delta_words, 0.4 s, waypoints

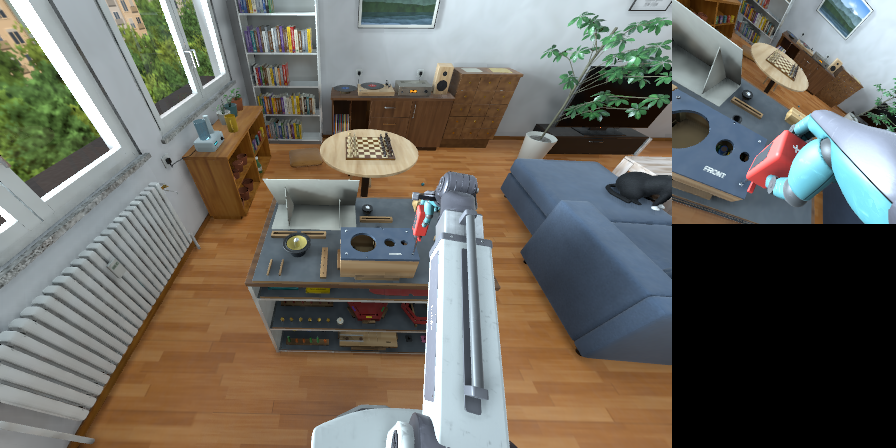R 294 552 613, -3 100 -1, 16 1 99, 36, tips 15 19 122, 23 70 123, 6 71 123, -8 29 64, -17 31 56. Base. Camera 879, 0 69 73, 100 0 0

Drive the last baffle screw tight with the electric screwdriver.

R left 1 down 2 close 16t502529491i499486497m500484494r500500499l501500501 B500500500
